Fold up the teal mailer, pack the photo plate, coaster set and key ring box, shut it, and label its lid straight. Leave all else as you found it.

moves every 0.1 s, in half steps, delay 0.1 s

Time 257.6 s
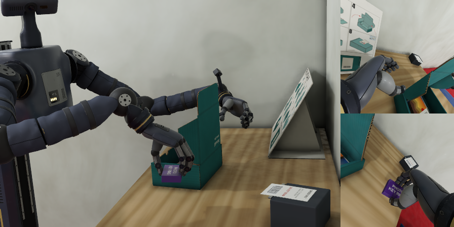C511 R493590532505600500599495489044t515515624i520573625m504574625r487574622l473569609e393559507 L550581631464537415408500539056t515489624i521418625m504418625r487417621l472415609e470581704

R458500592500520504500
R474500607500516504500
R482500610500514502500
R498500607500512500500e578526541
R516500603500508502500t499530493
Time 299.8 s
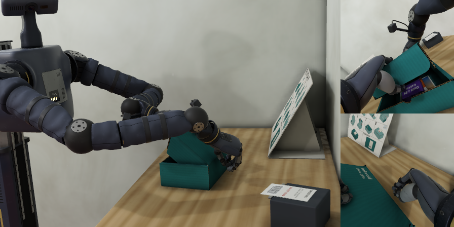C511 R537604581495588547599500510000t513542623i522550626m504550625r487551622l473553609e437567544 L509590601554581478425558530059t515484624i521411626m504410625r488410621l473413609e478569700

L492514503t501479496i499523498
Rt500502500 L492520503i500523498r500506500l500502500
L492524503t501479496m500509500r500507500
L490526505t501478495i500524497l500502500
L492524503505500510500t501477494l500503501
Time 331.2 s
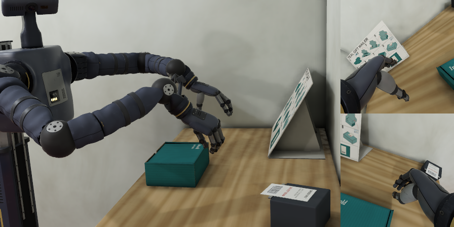C511 R524585571511592537594502465010t513534624i521559626m504559625r487559622l473562609e425563527 L536583655517598495405518527096t515512623i521396625m504394625r487393622l472396602e471539738

R493474470492536503500t501498500i500502500m500502500r500502500l500502500
R493476470492534503500t501499500m500502500
R495476470492534501500t501498500i500502500m500503500r500503500l500503500
R501476466490530501500
R512480457486524497500t501496500i500504500m500504500r500504500l500504500
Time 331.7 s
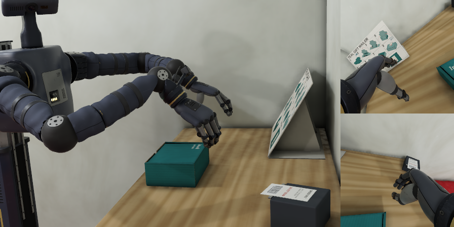C511 R523578562521595525577500436015t515532624i521562625m504562625r487563622l473565609e427560527 L535583655517598495405518527096t515512623i521396625m504394625r487393622l472396602e471539738

R535490439477512492500e508478499
R557498420467500487500t500495500i500505500m500504500r500504500l500504500e506480497
R568502409462494483500i500504500m500504500r500504500l500504500e506486499
R570502409460492482500t500496500i500504500m500504500r500504500l500504500e506492503
R568502409460494482500t500496500i500504500m500504500r500504500l500504500e509492507
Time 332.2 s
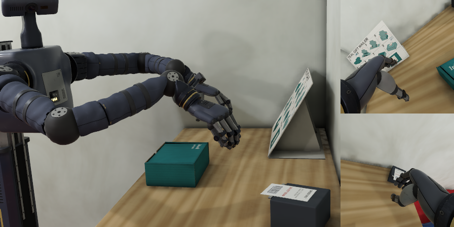C511 R536577541532595498572475435027t515526624i521568625m504568625r487568622l473571609e429555527 L535583655517598495405518527096t515512623i521396625m504394625r487393622l472396602e471539738

R568502411460494482500t500495500i500504500m500504500r500504500l500504500
R568504411460492482500t500495500i500505500m500504500r500505500l500504500
R563504416462492483500
R539502448477496488500
R513500485491498495500
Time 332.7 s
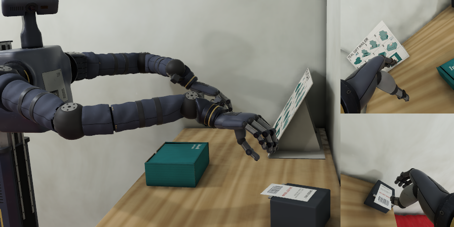C511 R554577517546583470569445453039t515520624i521574625m504574625r487575622l473576609e434553532 L536583655517598495405518527096t515512623i521396625m504394625r487393622l472396602e471539738

R500500500
R498500500
hold
hold
L500500498
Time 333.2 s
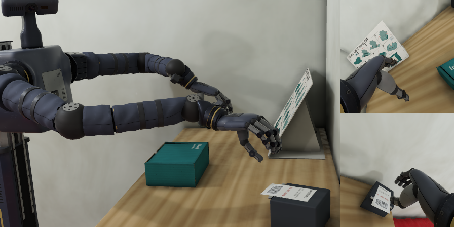C511 R555577516547582469569443455040t515520624i521575625m504574625r487575622l473576609e435554533 L535583655517598495405518527096t515512623i521396625m504394625r487393622l472396602e471539738

hold
L500500498
hold
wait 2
R489516507491500487500t500502500i499499500r501498500l500499500
R475534512484500475500t501508500i499496500m500498500r501496500l500497500
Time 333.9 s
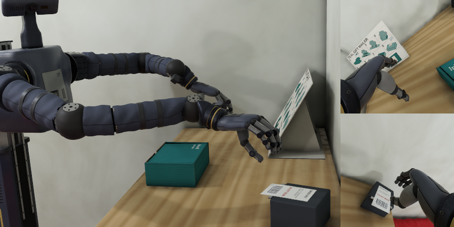C511 R555577516547582469569443455040t515520624i521575625m504574625r487575622l473576609e435554533 L536583655517598495405518527096t515512623i521396625m504394625r487393622l472396602e471539738

R467544515481500472500t500502500i500499500m500499500
R469542517481500472500t501511498i500494499m500496499r500497500l500497500e465552493
R470544519481500472500t499500500i500497500m500497500e470548499
R471544517481500470500t500504500i500497500m500499500r500498500l500498500e477550508
R483548510481500470500t501511498i500494499m500497500e490546523
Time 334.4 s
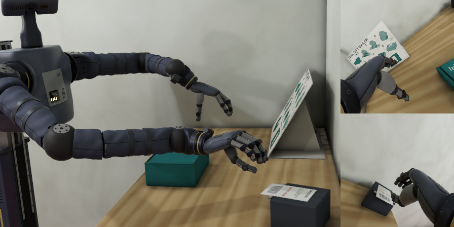C511 R548586520565562456552421466026t516528623i521569625m504570624r488571622l473573609e425567530 L536583655517598495405518527096t515512623i521396625m504394625r487393622l472396602e471539738

R494552503481500472500t500499500i500499500m500500501e509540537
R502552500484500475500t500502500i500498500m500498500l500499500e520530546
R508544497486500479500t499493502i500503501m500501500r500499500l500499500e529520552
R515524493491500487500i500501500m500498500
R521508486t500497501i500501500m500501500r500499500l500499500
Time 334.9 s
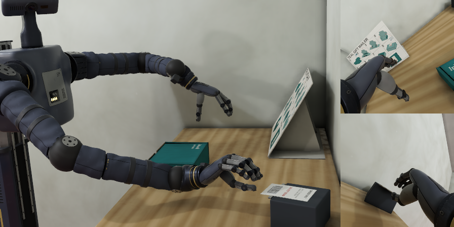C511 R547598520578536448530407480023t515530624i521567625m504569625r488569622l473571609e427577540 L536583655517598495405518527096t515512623i521396625m504394625r487393622l472396602e471539738

R523500484t500499500i500499500m500498500
R523502484i500501500m500501500r500499500l500498500
R525502486t500505499i500499500m500499500
R523502486t500501500m500498500
Rt500504499i500498500m500499500
